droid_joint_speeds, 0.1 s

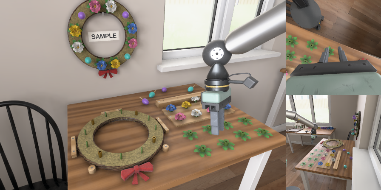R joints -8 24 6 102 13 64 20, 484 158 124, -21 20 -96, 24 96 15, 30. Torso joints 410. Base. Camera 483 645 454, 42 -79 -45, -88 -47 0

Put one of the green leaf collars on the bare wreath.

[0.32, 0.47, -0.05, -0.42, 0.50, 0.63, 0.16, 0.75, 0.000, 0.000, 0.000, 0.00]
